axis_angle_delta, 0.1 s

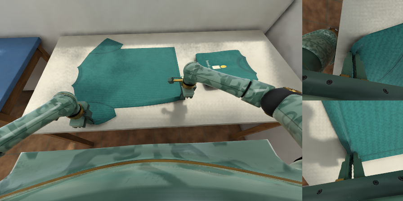R 440 -199 824, -1 0 -100, 100 1 -1, 6. L 318 304 824, 1 -1 -100, 100 0 1, 5. Base. Camera 108 -3 1425, 46 -2 -89, -5 -100 0

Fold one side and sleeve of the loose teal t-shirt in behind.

right position: -1.0 0.1 0.2; rotation: 0.22 -0.03 -0.97 0.1; gripper: 0.7
left position: -1.0 0.1 0.2; rotation: 0.89 0.46 0.09 0.2; gripper: 0.7
